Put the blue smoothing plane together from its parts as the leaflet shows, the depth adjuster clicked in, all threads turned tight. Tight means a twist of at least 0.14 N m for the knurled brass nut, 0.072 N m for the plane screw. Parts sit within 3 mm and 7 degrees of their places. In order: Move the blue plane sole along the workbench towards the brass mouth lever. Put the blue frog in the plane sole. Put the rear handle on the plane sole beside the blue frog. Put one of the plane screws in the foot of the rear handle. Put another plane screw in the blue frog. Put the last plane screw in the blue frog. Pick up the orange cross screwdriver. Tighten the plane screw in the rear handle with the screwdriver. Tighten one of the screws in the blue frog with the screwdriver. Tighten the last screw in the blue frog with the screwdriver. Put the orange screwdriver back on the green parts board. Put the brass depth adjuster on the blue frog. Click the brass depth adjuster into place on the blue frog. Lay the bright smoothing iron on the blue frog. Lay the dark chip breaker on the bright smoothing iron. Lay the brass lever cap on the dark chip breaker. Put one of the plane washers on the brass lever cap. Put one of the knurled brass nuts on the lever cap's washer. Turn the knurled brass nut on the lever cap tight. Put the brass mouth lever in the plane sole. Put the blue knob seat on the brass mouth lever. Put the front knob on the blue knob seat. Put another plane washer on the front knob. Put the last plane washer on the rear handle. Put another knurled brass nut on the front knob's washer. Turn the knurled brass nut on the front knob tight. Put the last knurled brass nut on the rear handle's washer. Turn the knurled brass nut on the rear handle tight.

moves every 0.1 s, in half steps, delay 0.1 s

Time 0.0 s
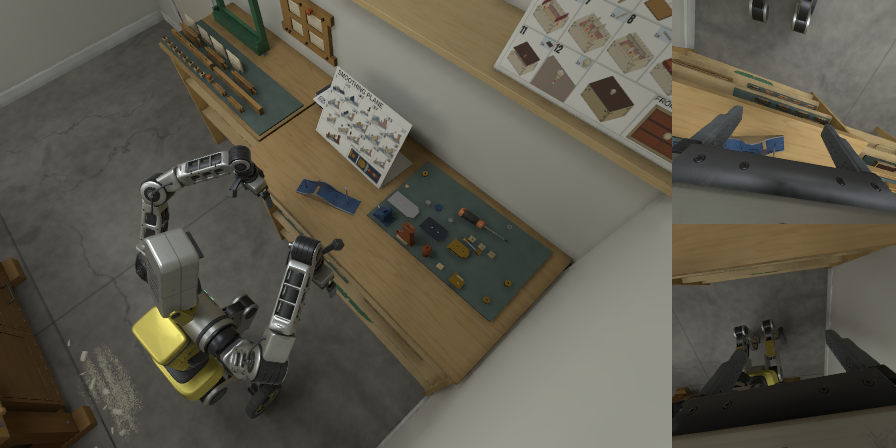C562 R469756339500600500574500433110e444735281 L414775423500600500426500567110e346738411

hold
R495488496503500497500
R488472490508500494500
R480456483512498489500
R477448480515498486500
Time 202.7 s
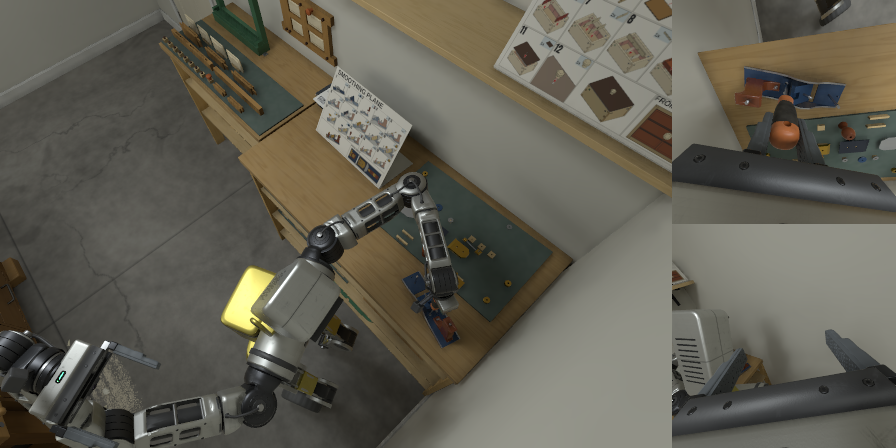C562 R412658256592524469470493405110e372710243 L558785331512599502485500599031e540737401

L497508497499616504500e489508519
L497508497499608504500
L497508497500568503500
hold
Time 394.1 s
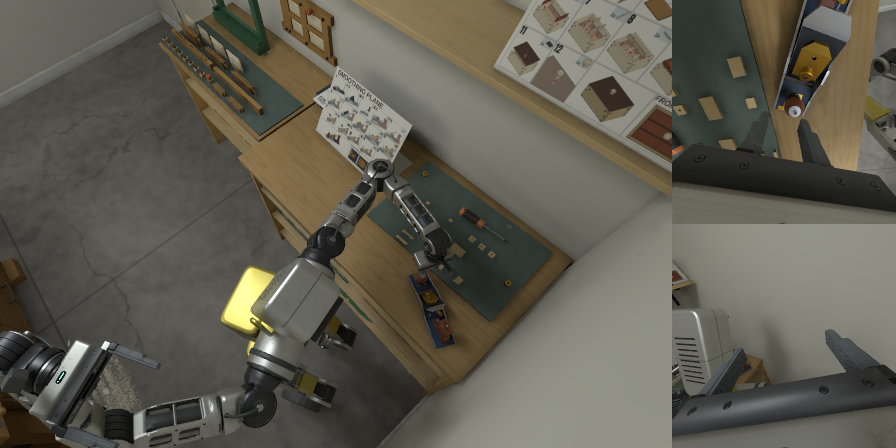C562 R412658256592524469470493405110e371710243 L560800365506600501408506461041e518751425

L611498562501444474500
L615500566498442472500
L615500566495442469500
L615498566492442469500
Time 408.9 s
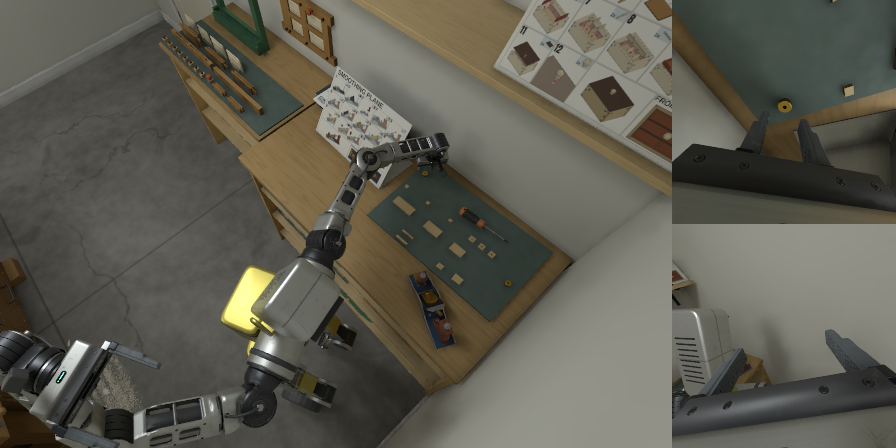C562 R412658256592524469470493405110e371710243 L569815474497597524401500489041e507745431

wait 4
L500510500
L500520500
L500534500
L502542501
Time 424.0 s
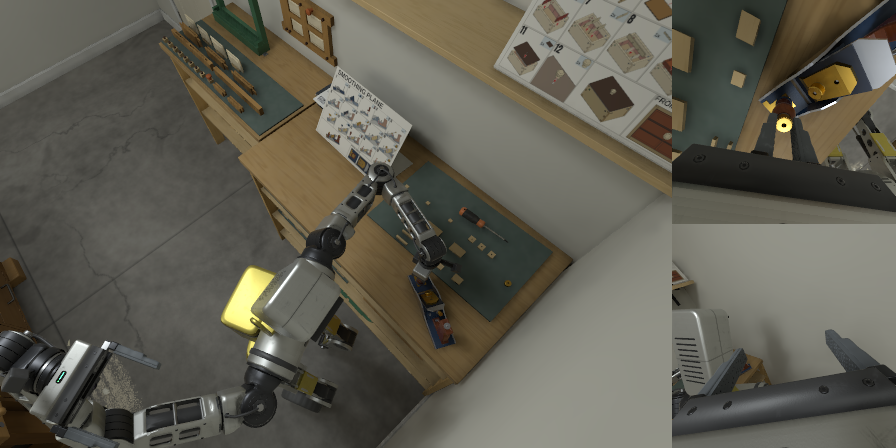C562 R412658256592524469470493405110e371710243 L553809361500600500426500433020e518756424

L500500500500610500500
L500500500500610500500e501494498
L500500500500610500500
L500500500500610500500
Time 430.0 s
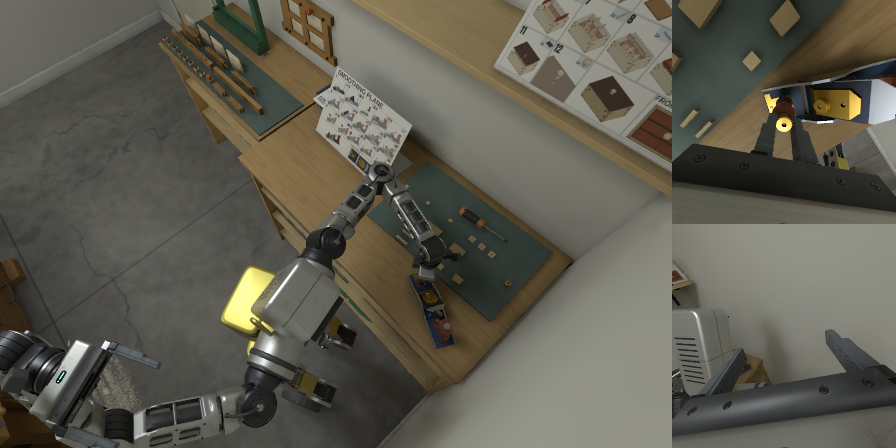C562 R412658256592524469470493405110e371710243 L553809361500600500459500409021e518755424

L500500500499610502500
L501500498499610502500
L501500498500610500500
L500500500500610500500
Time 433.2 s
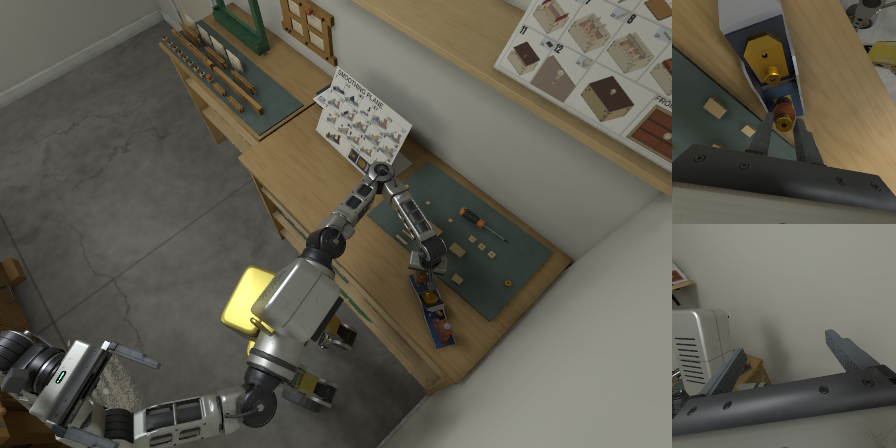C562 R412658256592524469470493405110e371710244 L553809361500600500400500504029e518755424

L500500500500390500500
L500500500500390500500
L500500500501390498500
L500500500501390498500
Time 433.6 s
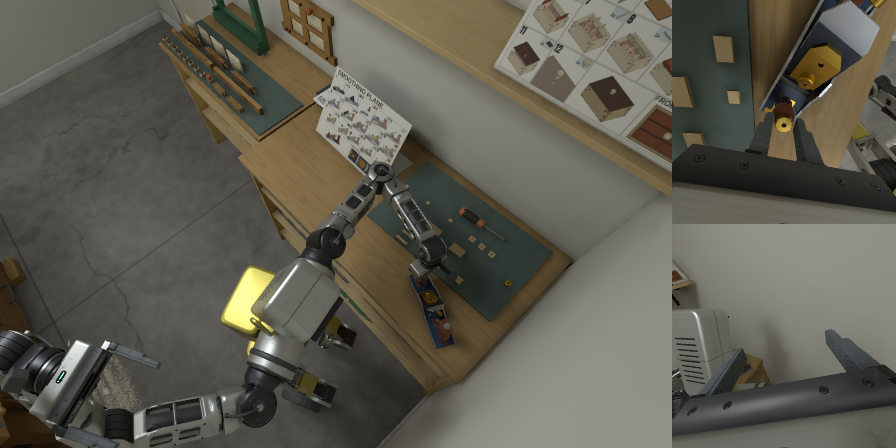C562 R412658256592524469470493405110e371710244 L553809361500600500429500429029e518755424

L500500500500390500500
L500500500500390500500
L500500500500390500500
L500500500500390500500
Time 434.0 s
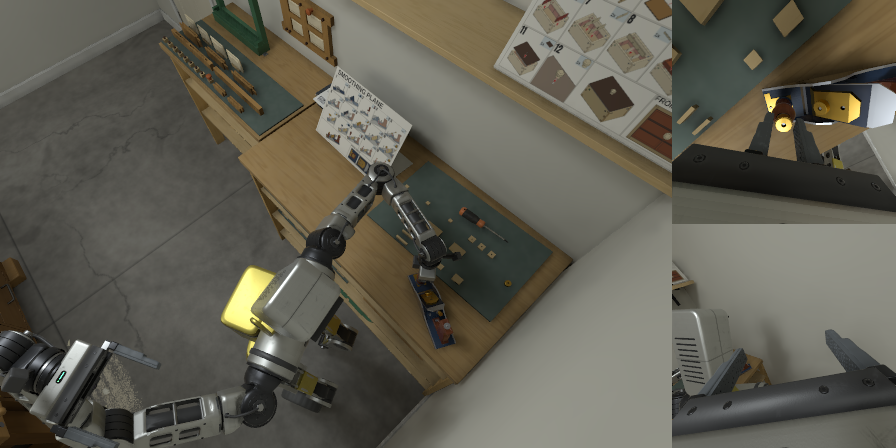C562 R412658256592524469470493405110e371710243 L553809361500600500504500400029e518756424

L500500500500390500500
L500500500501390498500
L500500500501390498500
L500500500500390500500
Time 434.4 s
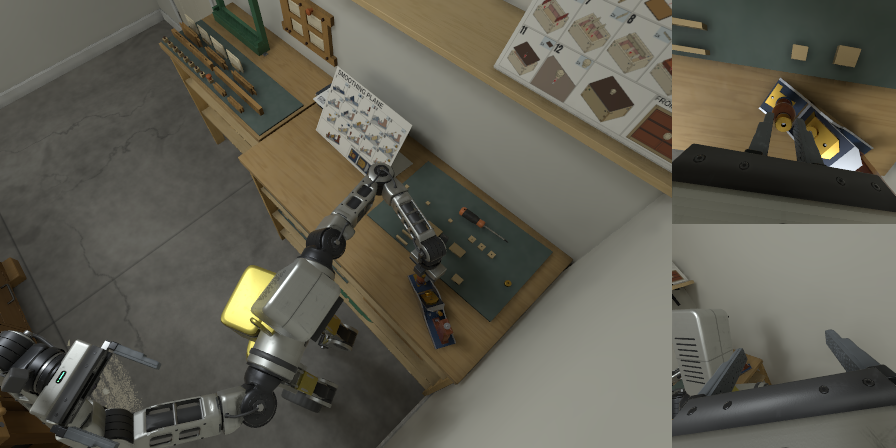C562 R412658256592524469470493405110e371710243 L553809361501600500577500436029e518756424

L500500500500392500500
L500500500500406500500
L500500500500426500500
L500500500500458500500
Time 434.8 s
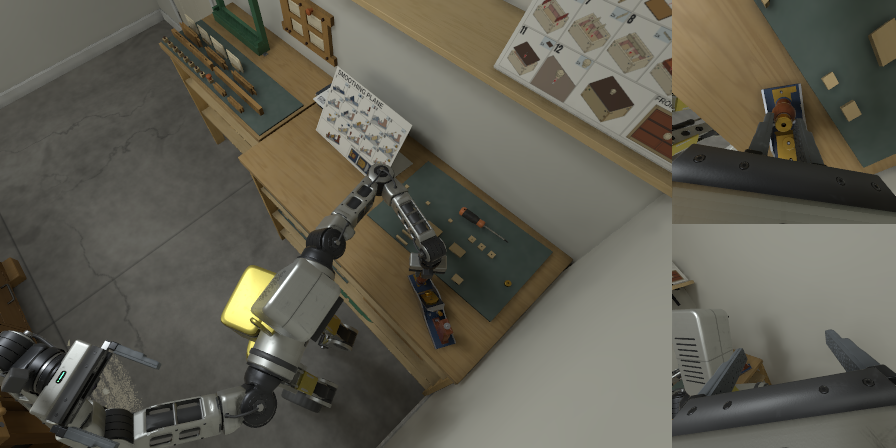C562 R412658256592524469470493405110e371710243 L553809361500600500600500500029e518757424

hold
hold
L500500500499530502487e500494500
L500500500499560502500
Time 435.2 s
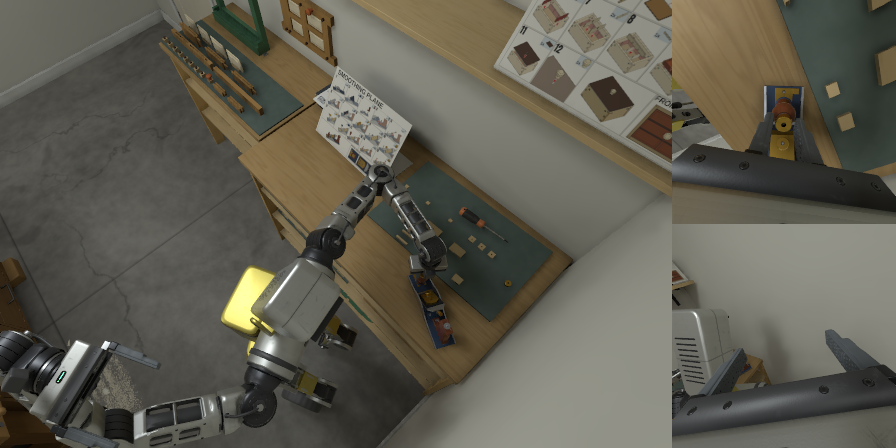C562 R412658256592524469470493405110e371710243 L553809361500600500600500497024e518756424

L500500500500586500500
L500500500500602500500
L500500500500608500500
L500500500500610500494
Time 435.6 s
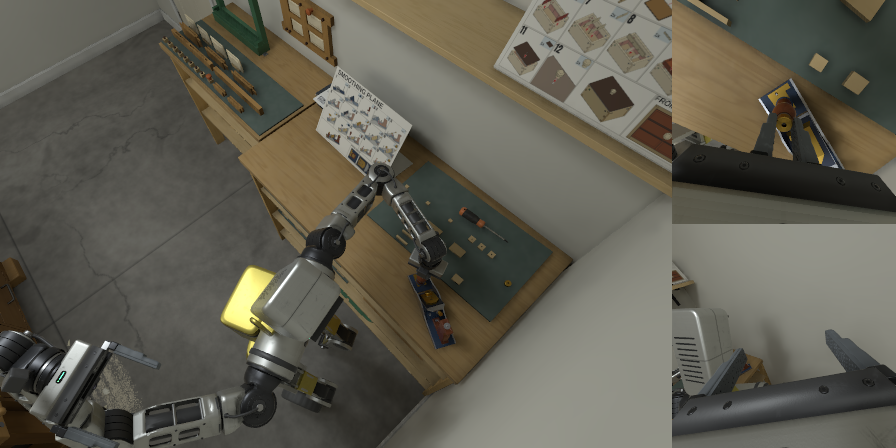C562 R412658256592524469470493405110e371710243 L553809361500600500574500433021e518756424

L500500500500612500500
L500500500500610500500
L500500500500610500500
L500500500500610500500
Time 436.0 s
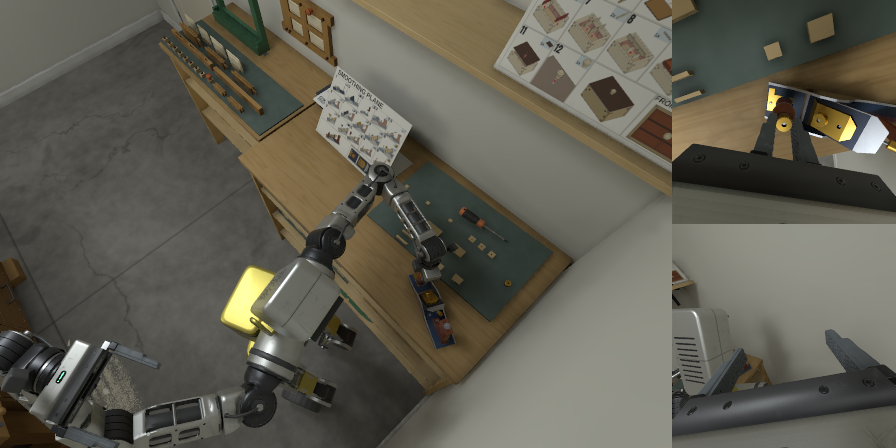C562 R412658256592524469470493405110e371710243 L553809361500600500500500400021e518756424

L500500500499610502500
L500500500499610502500
L500500500500610500500
L500500500500612500500
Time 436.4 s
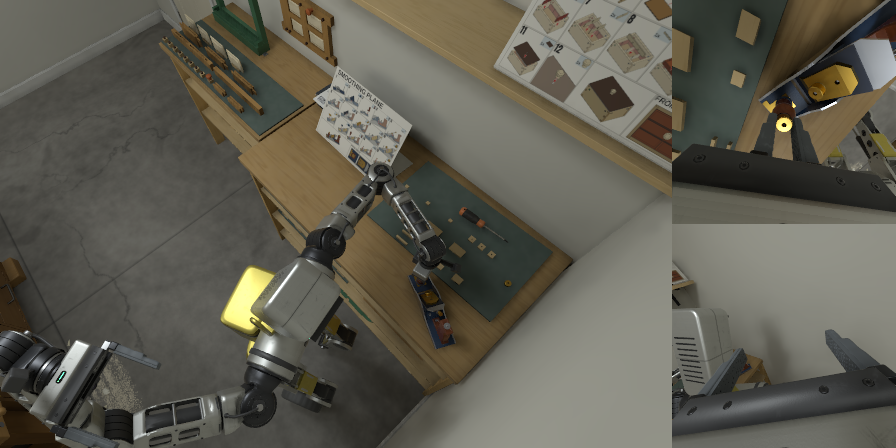C562 R412658256592524469470493405110e371710243 L553810361500600500426500432021e518756424

L500500500500612500500
L500500500500610500500e502490501
L500500500500610500500
L500500500500610500500
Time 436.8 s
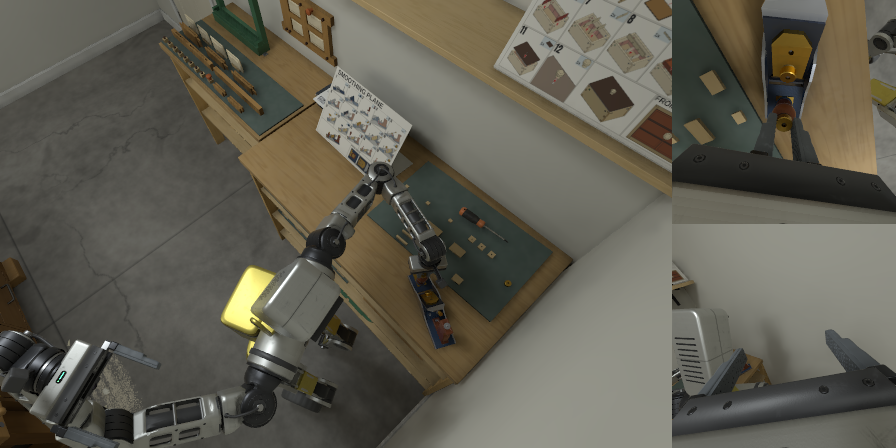C562 R412658256592524469470493405110e371710244 L553810361500600500400500509021e518754424

L500500500500610500500
L500500500502610501500
L500500500502610501500
L500500500499612502500
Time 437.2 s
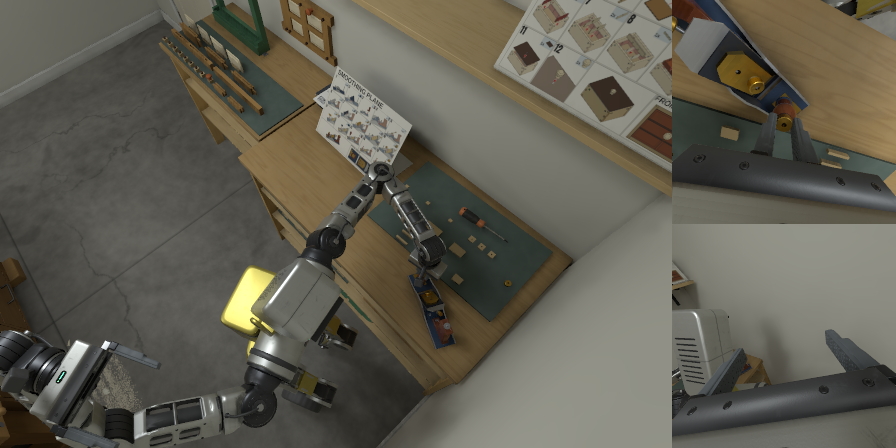C562 R412658256592524469470493405110e371710244 L553810361500600500439500579021e518755424

L500500500499612502500
L500500500500610500500
L500500500500610500500
L500500500500608500500
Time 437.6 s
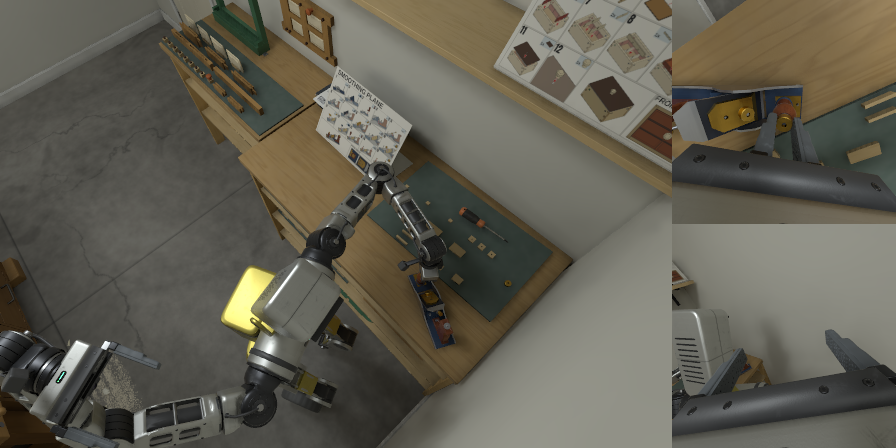C562 R412658256592524469470493405110e371710244 L553810361500600500518500598021e518755424

L500500500500592500500
L500500500500572500500
L500500500500542500500
hold
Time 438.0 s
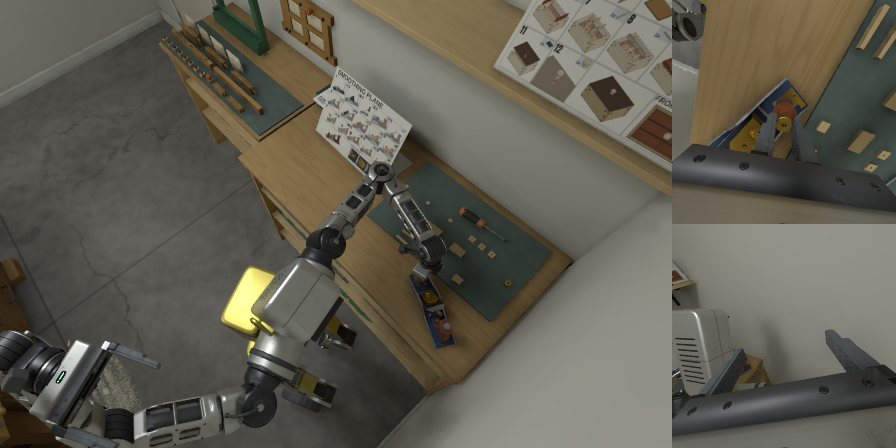C562 R412658256592524469470493405110e371710244 L553810361500600500566500575021e518755424

L500500500500502500500
hold
L500500500500496500510
L500500500500472500508
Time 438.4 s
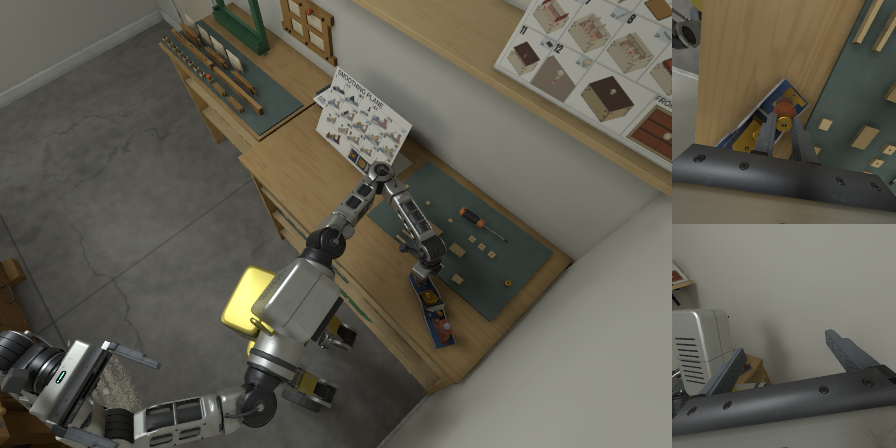C562 R412658256592524469470493405110e371710244 L553810361500600500566500575021e518755424

L500500500500442500500
L500500500500416500500
L500500500500398500500
L500500500500390500500
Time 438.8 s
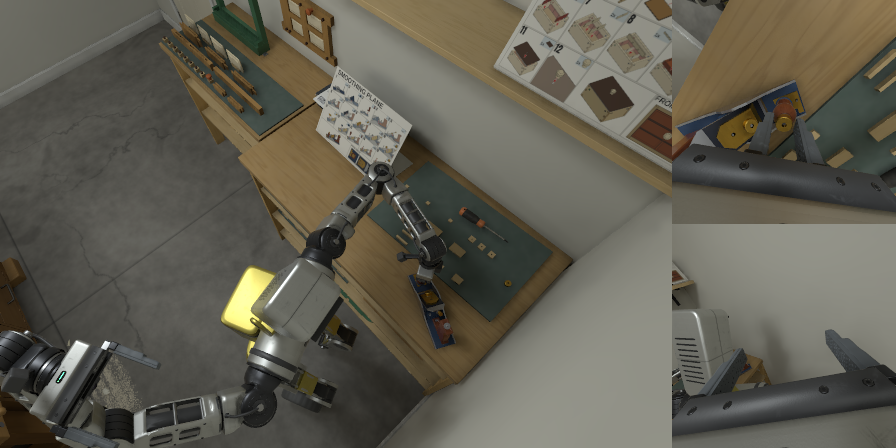C562 R412658256592524469470493405110e371710244 L553810361500600500513500599029e518755424

L500500500500390500500
L500500500500390500500
L500500500500390500500e501496498
L500500500500390500500
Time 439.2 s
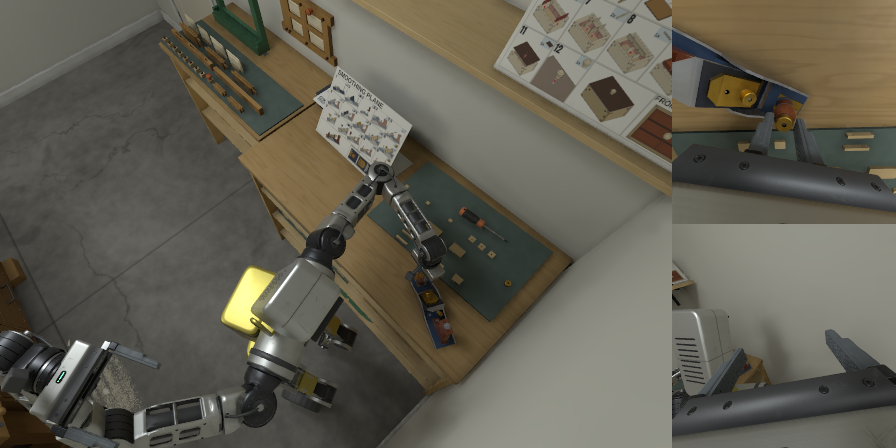C562 R412658256592524469470493405110e371710244 L553810361500600500436500577029e518755424

L500500500500390500500
L500500500500390500500
L500500500500390500500
L500500500500390500500
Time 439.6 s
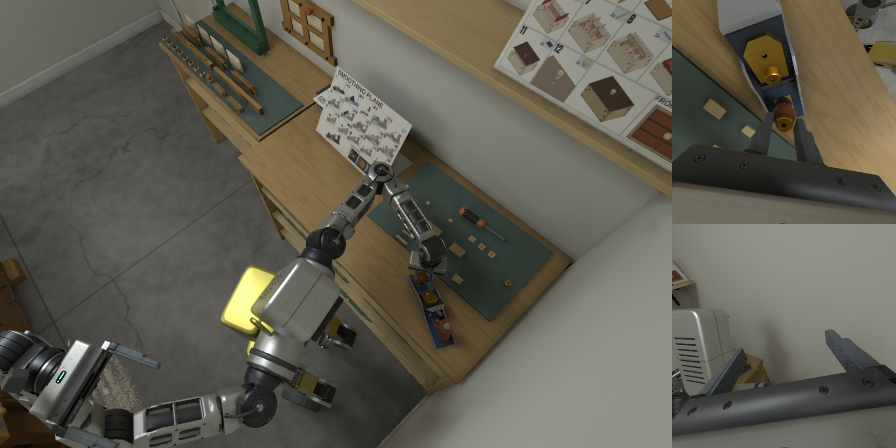C562 R412658256592524469470493405110e371710243 L553810361500600500400500505029e518755424

L500500500501390498500
L500500500501390498500
L500500500500390500500
L500500500500390500500
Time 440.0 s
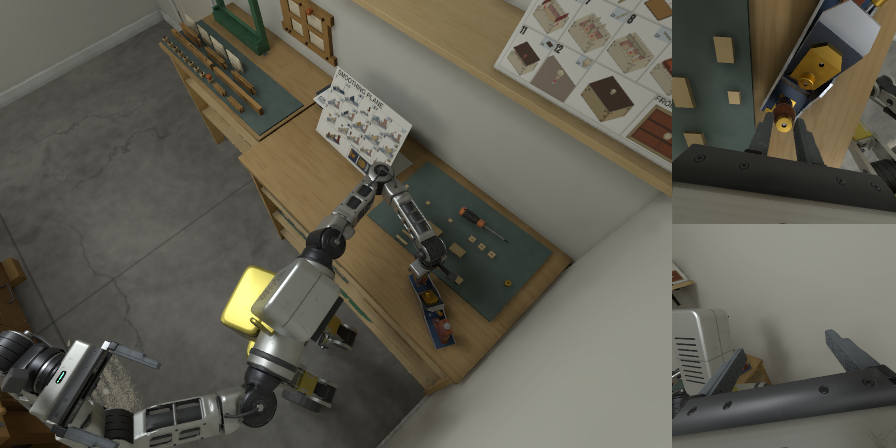C562 R412658256592524469470493405110e371710243 L553810361500600500429500429029e518756424

L500500500500388500500
L500500500500388500500
L499500502500390500500e500494500
L500500500500390500500
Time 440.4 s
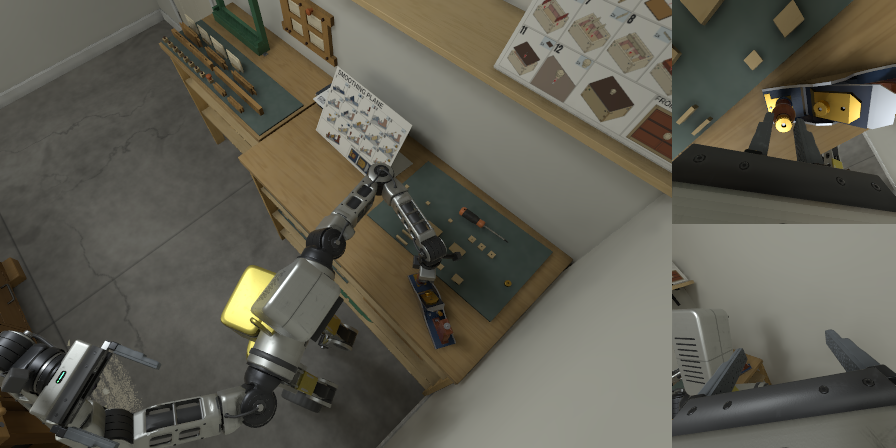C562 R412658256592524469470493405110e371710243 L553810361500600500505500400029e518756424

L500500500500390500500
L500502500500390500500
L500500500500390500500
L500500500500390500500
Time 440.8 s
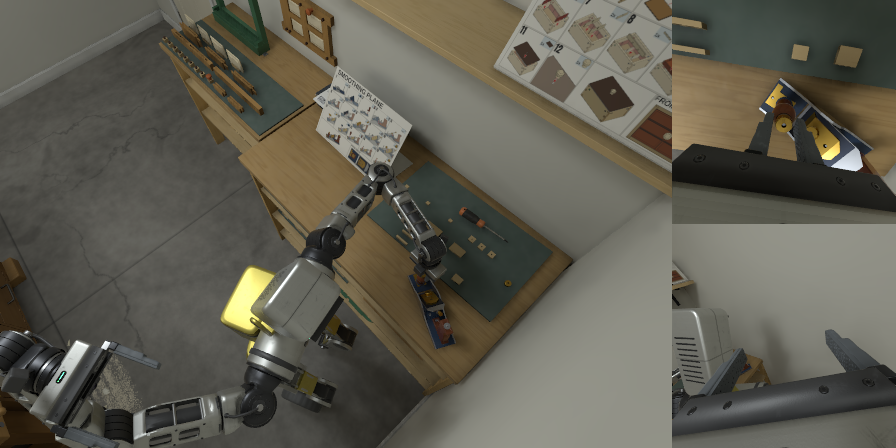C562 R412658256592524469470493405110e371710243 L553810361500600500577500436029e518756424

L500500500500392500500
L500500500500406500500
L500500500500428500500
L500500500502460501500
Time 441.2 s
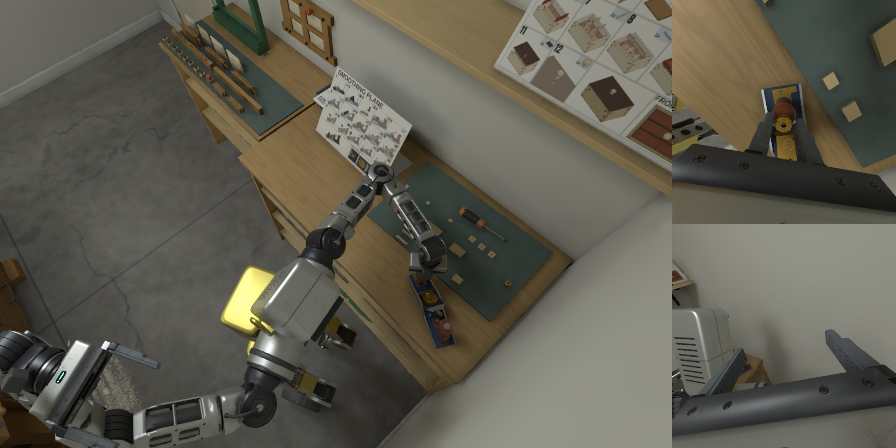C562 R412658256592524469470493405110e371710243 L553810361500600500600500500029e518756424

L500500500502486501500
hold
hold
L498500499500500500485
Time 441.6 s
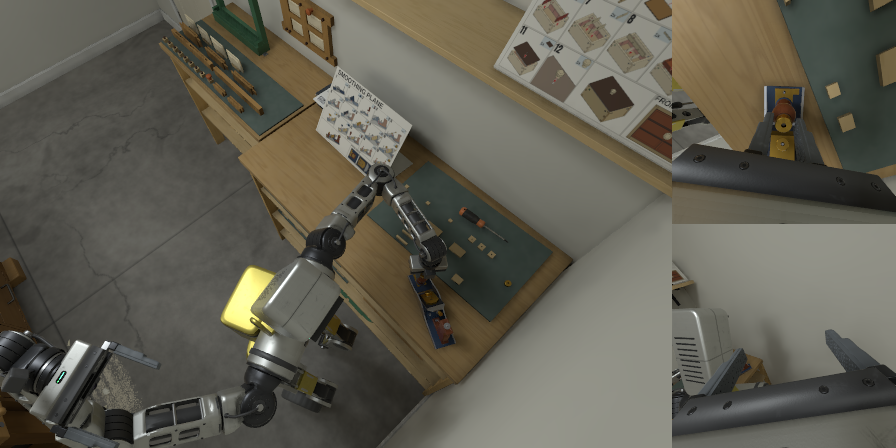C562 R412658256592524469470493405110e371710243 L553810361500600500600500506029e518756424

hold
L500500500
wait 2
L500500500500500500492
L500500500498506499500
L500500500500528500500
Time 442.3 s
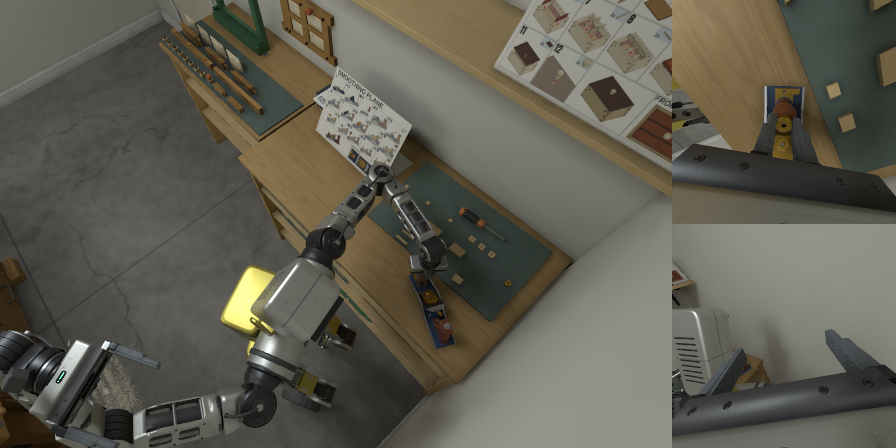C562 R412658256592524469470493405110e371710243 L553810361500600500600500506021e518756424

L500500500500554500500
L500500500500578500500
L500500500500594500500
L500500500500602500500
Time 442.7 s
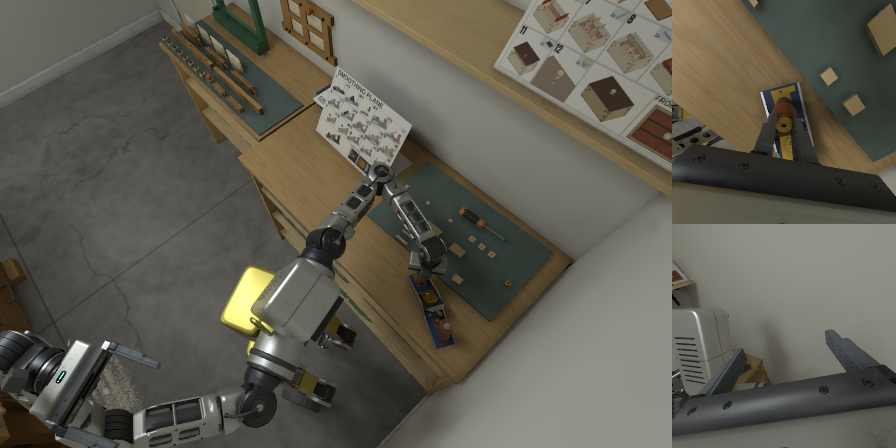C562 R412658256592524469470493405110e371710243 L553810361500600500592500461021e518756424

L500500500500604500500
L500500500500604500500
L500500500500604500500
L500500500500604500500
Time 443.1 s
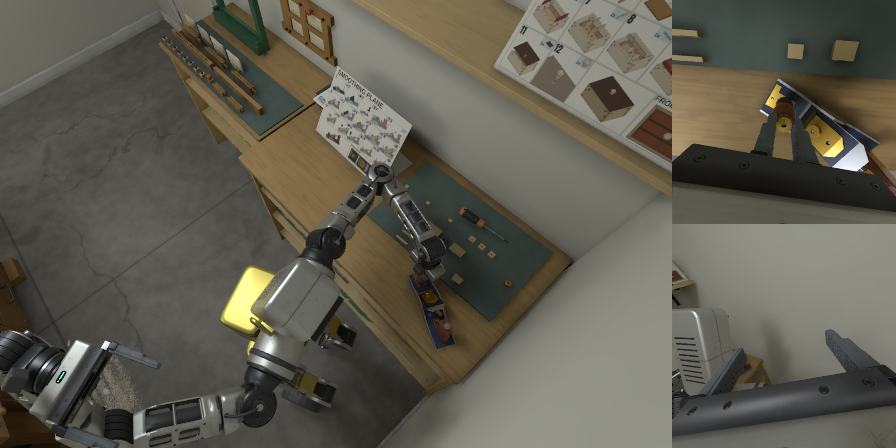C562 R412658256592524469470493405110e371710243 L553810361500600500538500407021e518756424

L500500500500604500500e500490503
L500500500500604500500
L500500500502604501500
L500500500502604501500
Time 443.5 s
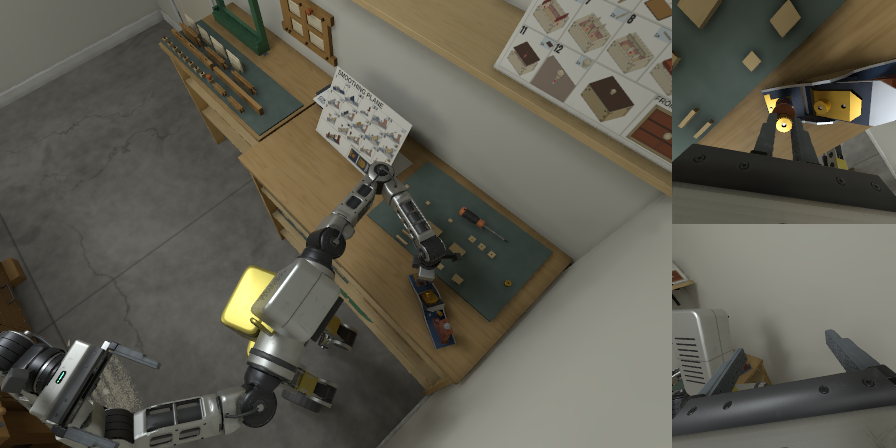C562 R412658256592524469470493405110e371710244 L553810361501600500462500408021e518755424

L500500500499602502500
L500500500499602502500
L500500500500604500500
L500500500500604500500
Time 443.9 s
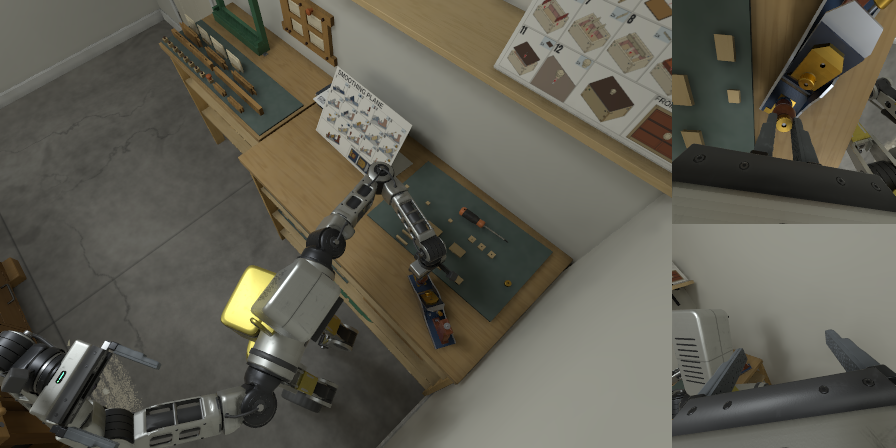C562 R412658256592524469470493405110e371710244 L553810361500600500408500461021e518755424

L500500500500602500500
L500500500500588500500
L500500500500574500500
L500500500500574500500
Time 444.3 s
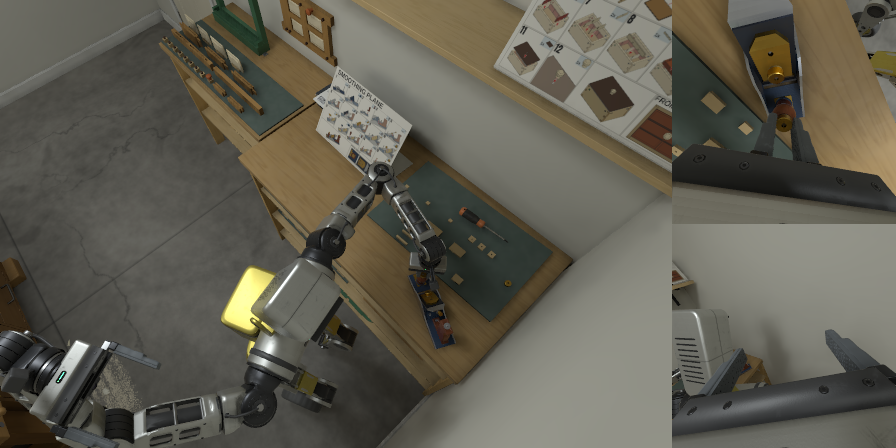C562 R412658256592524469470493405110e371710244 L553810361500600500404500529021e518755424

L500500500502582501500
L500500500502584501500
L500500500500584500500
L500500500499584502500
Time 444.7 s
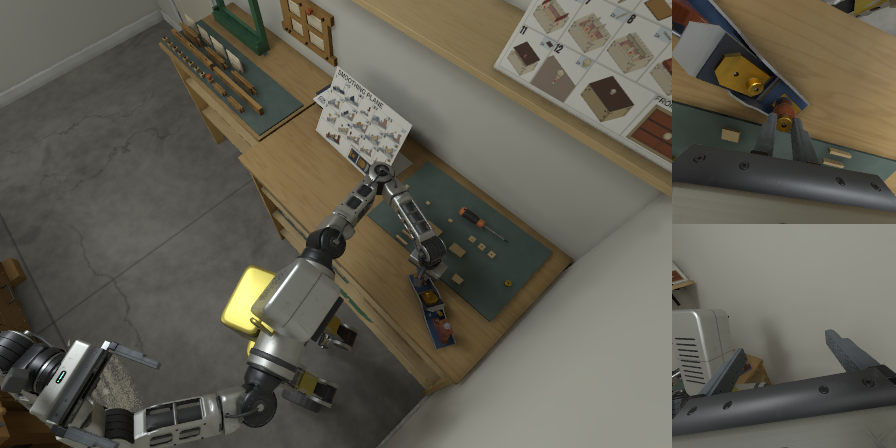C562 R412658256592524469470493405110e371710244 L553810361500600500438500578020e518755424

L500500500499584502500
L500500500500586500500
L500500500500586500500
L500500500500586500500
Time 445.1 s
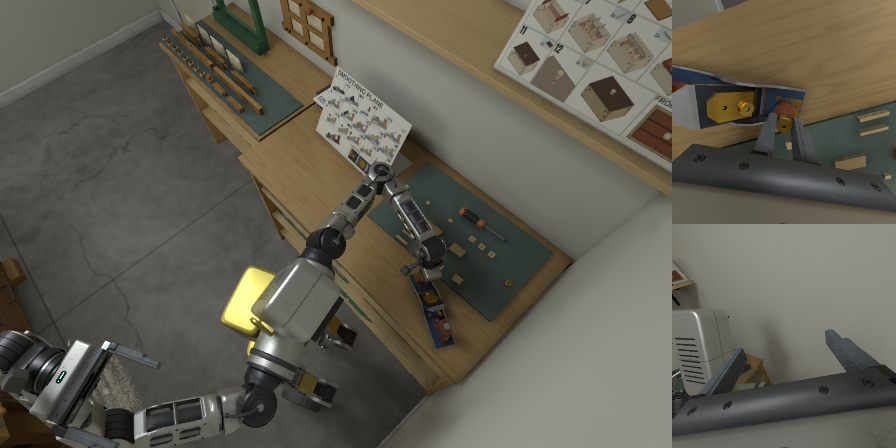C562 R412658256592524469470493405110e371710244 L553810361500600500495500600022e518755424

L500500500500586500500
L500500500500586500500
L500500500500578500500
L498500499500550500500
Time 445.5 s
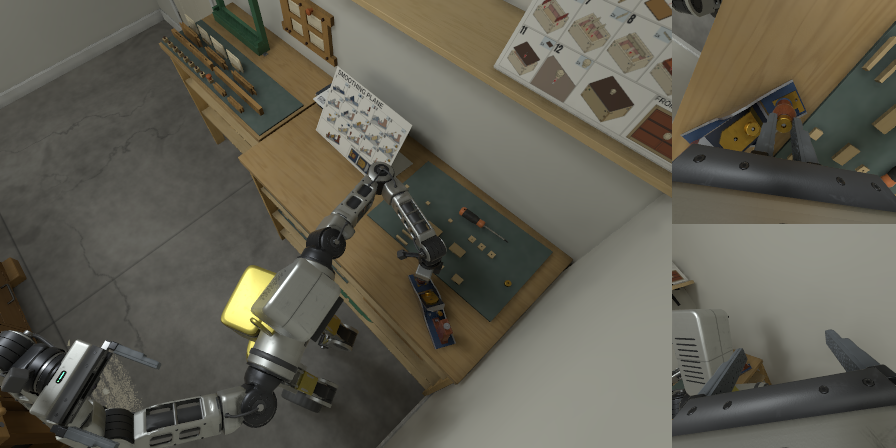C562 R412658256592524469470493405110e371710244 L553810361500600500555500584021e518755424

hold
hold
hold
L500500497500502500520
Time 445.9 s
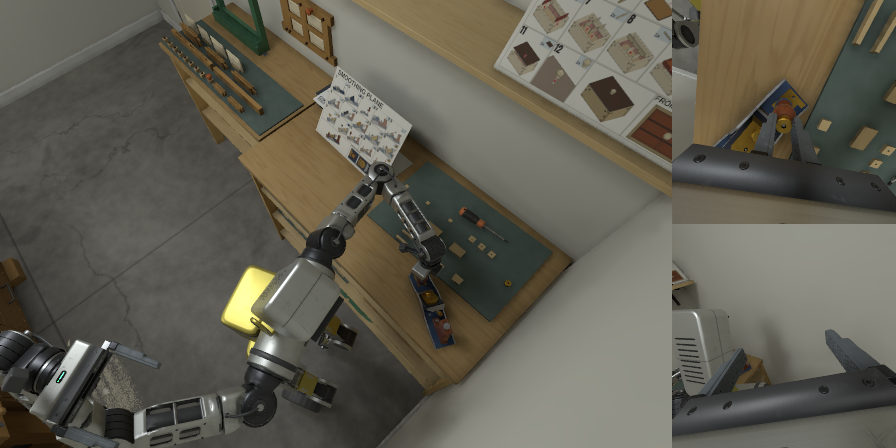C562 R412658256592524469470493405110e371710244 L553810361500600500566500575021e518755424

hold
hold
hold
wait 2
L500494500
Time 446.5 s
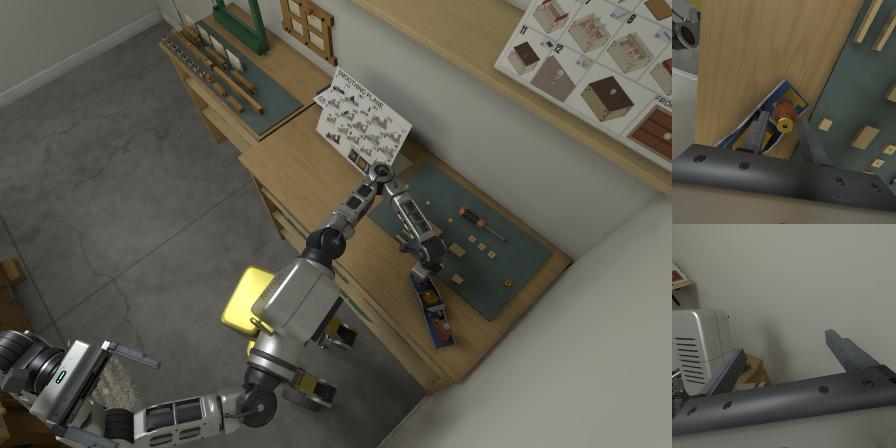C562 R412658256592524469470493405110e371710244 L553810361500600500567500574041e518755424

L500484500e500486503
L504478501500494500500e502488501
L511478499498484499500
L525486498496470499500
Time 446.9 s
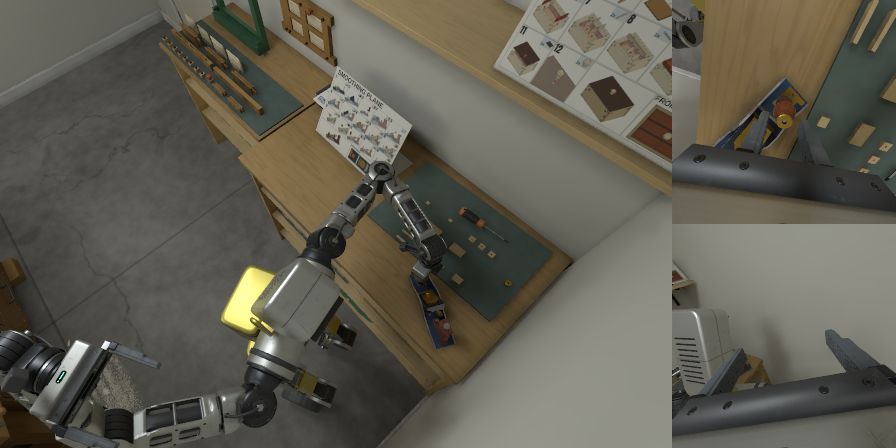C562 R412658256592524469470493405110e371710243 L554806361500600500564500577041e519754424

L544496495493450496500
L555504495491436495500
L562506496490428496500
L565506495489426498500
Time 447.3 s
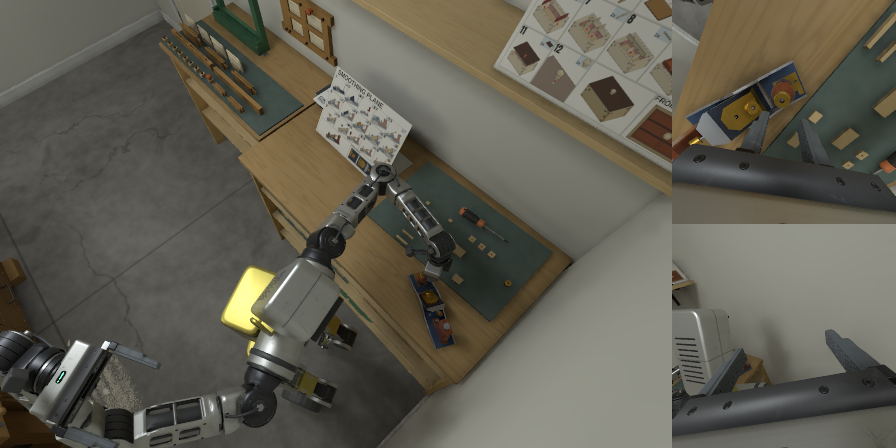C562 R412658256592524469470493405110e371710244 L563806360504600495529503595041e521756422

L565506495487424497500
L566504494487424497500
L566504494484424500500
L565504495483424501500
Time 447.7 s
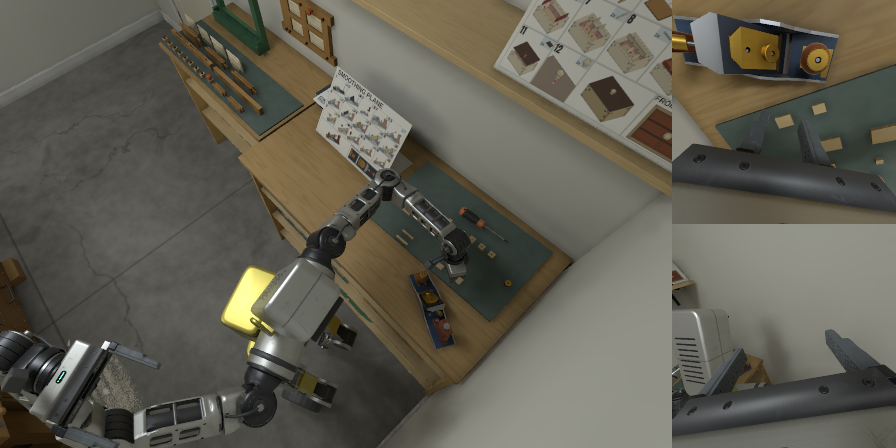C562 R412658256592524469470493405110e371710244 L578807359509599489473513595041e525759418

L565506495483426501500
L565504495483426504500
L565504495482426506500
L565506495480426504500
